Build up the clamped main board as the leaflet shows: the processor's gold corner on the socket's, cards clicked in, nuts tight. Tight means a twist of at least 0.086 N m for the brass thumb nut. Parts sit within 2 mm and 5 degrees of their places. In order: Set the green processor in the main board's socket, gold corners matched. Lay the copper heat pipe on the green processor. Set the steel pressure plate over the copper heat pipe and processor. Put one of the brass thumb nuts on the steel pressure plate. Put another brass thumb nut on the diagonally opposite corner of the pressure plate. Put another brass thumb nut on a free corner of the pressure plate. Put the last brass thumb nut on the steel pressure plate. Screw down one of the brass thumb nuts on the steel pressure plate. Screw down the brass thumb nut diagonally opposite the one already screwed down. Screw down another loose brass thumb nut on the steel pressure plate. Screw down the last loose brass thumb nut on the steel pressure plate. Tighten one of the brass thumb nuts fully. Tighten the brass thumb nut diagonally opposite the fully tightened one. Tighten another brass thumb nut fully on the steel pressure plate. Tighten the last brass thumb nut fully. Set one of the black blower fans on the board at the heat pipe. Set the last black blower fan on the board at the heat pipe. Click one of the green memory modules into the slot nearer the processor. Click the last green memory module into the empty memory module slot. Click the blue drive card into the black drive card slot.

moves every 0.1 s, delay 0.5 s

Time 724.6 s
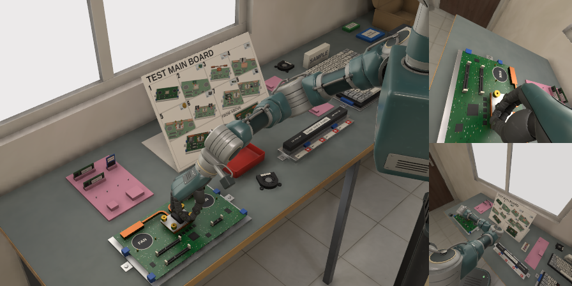C538 R481733474506600503404507474000t524544621i523557624m507558624r490542559l479540553e553691546

R502500498500450500500t502503500
R502502498500450500500
R501504499500450500500
R502505499500452499500
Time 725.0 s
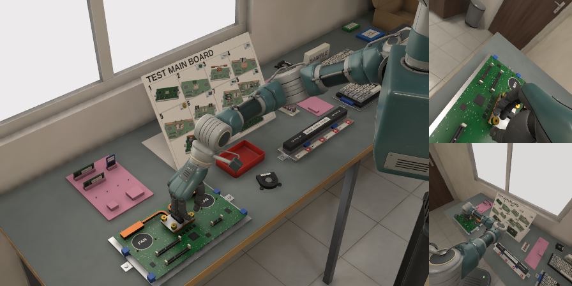C538 R481732476505600508431509428018t514529624i524562625m507563625r490540565l479539558e551684551

R502503499500466500500
R501501499500485500500
hold
hold
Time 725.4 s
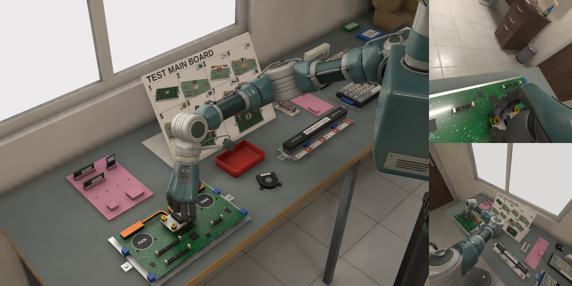C538 R481733476499599511495511401017t514530624i524563625m507563625r490540566l479539560e544679546

R501500499500503500500t500501500i500499500m500498500
R501500498500507500500t500505500i500496500m500495500
R501500498500515500500m500495500
R500500499501524501500t500505500i500496500m500495500
